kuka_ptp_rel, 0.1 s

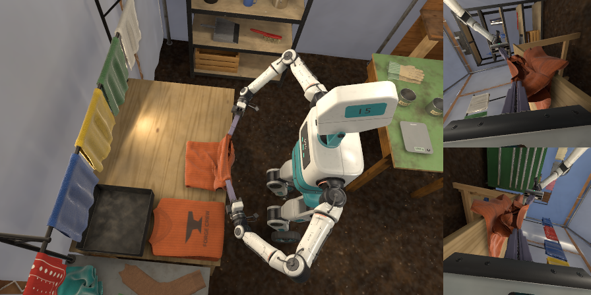R joints 87 68 -127 97 -159 -47 -49, 464 -178 910, 30 94 -16, -1 17 98, 2. L joints 83 63 -121 103 -154 -36 -54, 464 111 908, 29 -94 -17, 2 18 -98, 3. Torso joints 336. Base. Camera 543 628 2304, -2 -46 -89, -100 -6 6

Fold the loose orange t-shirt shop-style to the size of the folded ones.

R: PTP_REL {A1 -1.97, A2 0.90, A3 0.73, A4 1.26, A5 1.47, A6 0.55, A7 -3.36}
R: GRIP(0.0)
L: PTP_REL {A1 -2.51, A2 0.90, A3 1.34, A4 1.16, A5 1.68, A6 0.56, A7 -3.34}
L: GRIP(1.1)
